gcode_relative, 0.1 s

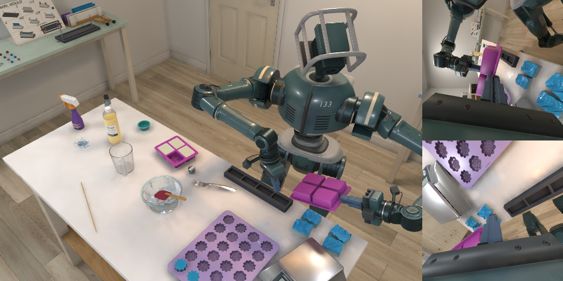R 421 6 1078, 6 30 -95, -64 -72 -27, 0. L 392 232 1115, -19 -93 -31, 4 30 -95, 3. Base. Camera 1283 243 2053, -65 -38 -65, -49 87 -2

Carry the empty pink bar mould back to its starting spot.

T2 G91 G1 X0.0 Y0.0 Z0.0 A0.0 B0.0 C0.0 S0.0
M100 (base) -0.5 -1.0 -0.2
